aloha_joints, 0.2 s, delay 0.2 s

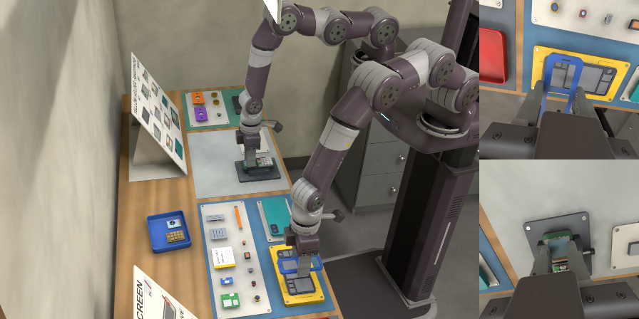R joints -1 82 -21 109 0 11 9, 458 -179 50, 0 0 -100, -13 -99 0, 27. L joints 17 53 28 73 0 27 -25, 485 318 99, 0 0 -100, -14 -99 0, 46. Torso joints 840. Base. Camera 882 1092 1070, -23 -76 -61, -96 29 1
[0.295, 0.920, 0.487, 1.266, -0.001, 0.464, -0.429, 0.49, -0.023, 1.424, -0.370, 1.900, -0.006, 0.186, 0.155, 0.28, 0.840, 0.000, 0.000, 0.000]

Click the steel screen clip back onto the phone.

[0.292, 0.929, 0.481, 1.256, -0.004, 0.475, -0.425, 0.38, -0.022, 1.462, -0.364, 1.859, -0.002, 0.187, 0.149, 0.28, 0.839, 0.000, 0.000, 0.000]
